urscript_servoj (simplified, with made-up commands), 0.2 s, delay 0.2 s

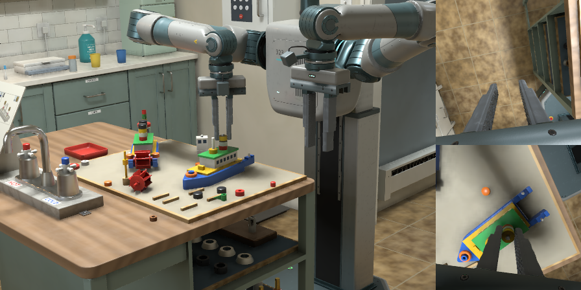R joints 105 11 -94 108 103 -84 43, 490 50 122, 1 0 -100, -80 60 0, 23. L joints 128 56 -124 80 -70 92 17, 624 500 210, 0 0 -100, -4 -100 0, 40. Torso joints 626. Base. Camera 1737 1391 611, -65 -71 -27, -73 68 -3
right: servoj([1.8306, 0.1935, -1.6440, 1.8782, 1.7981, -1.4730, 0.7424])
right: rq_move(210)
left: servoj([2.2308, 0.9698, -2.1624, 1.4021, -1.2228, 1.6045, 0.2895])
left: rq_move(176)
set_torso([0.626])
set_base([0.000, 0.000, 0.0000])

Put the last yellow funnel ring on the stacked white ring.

right: servoj([1.8240, 0.1934, -1.6483, 1.8808, 1.7924, -1.4698, 0.7447])
right: rq_move(255)
set_base([0.000, 0.000, 0.0001])
